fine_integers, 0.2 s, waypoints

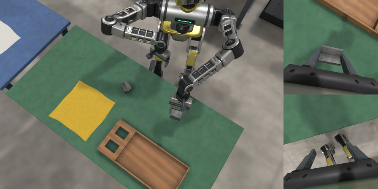R 309 -108 906, 0 -1 -100, -45 -89 1, 94. L 615 42 895, 41 -5 -91, -13 -99 0, 60. Base. Camera 1072 -61 2148, -39 -8 -92, -19 98 0
30853,-10819,90625,30498,-7263,62,9392,61523,4245,89512,30363,-1950,6606,5987,0,0,0

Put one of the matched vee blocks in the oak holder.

30791,-10823,90608,30507,-7261,46,9392,63510,4372,89707,30669,-101,6809,4978,-24,9,-1
